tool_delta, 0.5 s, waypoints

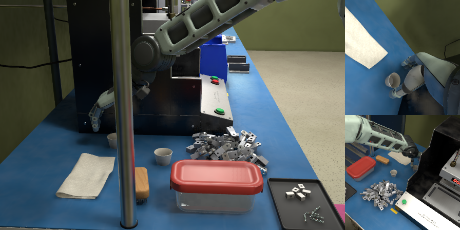R -146 377 880, 1 99 16, -100 0 7, 70, tips 12 -2 105, 18 80 105, 3 80 106, -10 81 102, -23 80 90. Camera 434, 0 37 93, 100 0 0

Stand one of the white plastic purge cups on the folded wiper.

R491497503499499500499t500500500i500500500m500500500r500500500l500501499
